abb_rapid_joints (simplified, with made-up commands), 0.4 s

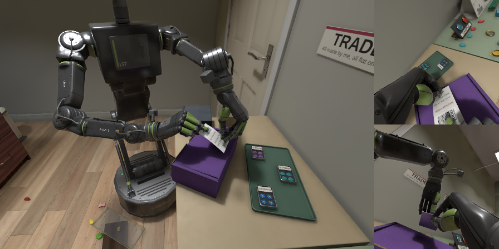R joints 44 18 -55 79 10 12 45, 603 78 147, 50 79 -37, 34 22 92, 0, tips 15 39 124, 17 50 125, 6 45 65, -10 42 58, -22 40 53. L joints 73 16 -53 68 37 -94 76, 653 123 139, -2 -27 -96, -80 -57 18, 0, tips 14 -44 124, 21 -54 125, 4 -52 125, -13 -51 122, -27 -53 109. Torso joints 435. Base. Camera 981 -183 481, -73 39 -56, 47 88 0
T_ROB_R: MoveAbsJ [44.3,18.2,-54.6,79.0,9.9,12.2,45.1], v10, fine, tool0;
T_ROB_R: g_MoveTo 0.0;
T_ROB_R: Set_thumb [15.4,39.3,124.3];
T_ROB_R: Set_index [16.8,50.4,125.2];
T_ROB_R: Set_middle [6.3,44.5,65.4];
T_ROB_R: Set_ring [-10.3,41.8,58.1];
T_ROB_R: Set_little [-21.5,40.5,52.9];
T_ROB_L: MoveAbsJ [73.2,16.2,-52.6,67.8,36.9,-94.3,75.5], v10, fine, tool0;
T_ROB_L: g_MoveTo 0.0;
T_ROB_L: Set_thumb [14.4,-43.9,123.7];
T_ROB_L: Set_index [21.2,-53.6,125.5];
T_ROB_L: Set_middle [3.9,-51.6,124.7];
T_ROB_L: Set_ring [-12.8,-51.4,121.7];
T_ROB_L: Set_little [-27.3,-53.2,109.1];
Set_torso [434.6];
Set_base [0.0,0.0,0.0];

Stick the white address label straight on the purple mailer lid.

T_ROB_R: MoveAbsJ [43.4,17.9,-53.7,79.5,9.8,11.6,44.5], v10, fine, tool0;
T_ROB_R: g_MoveTo 0.2;
T_ROB_R: Set_thumb [17.1,47.2,121.6];
T_ROB_R: Set_index [17.2,48.8,123.8];
T_ROB_R: Set_middle [6.3,44.7,65.2];
T_ROB_R: Set_ring [-10.6,42.1,57.7];
T_ROB_R: Set_little [-21.1,40.3,53.5];
T_ROB_L: MoveAbsJ [73.3,15.9,-52.7,67.3,37.0,-94.4,75.4], v10, fine, tool0;
T_ROB_L: Set_thumb [15.5,-47.2,122.4];
T_ROB_L: Set_index [21.3,-51.4,124.4];
T_ROB_L: Set_middle [3.9,-50.9,124.5];
T_ROB_L: Set_ring [-12.8,-51.7,121.7];
T_ROB_L: Set_little [-27.2,-53.1,109.1];
Set_base [0.0,-0.1,0.0];
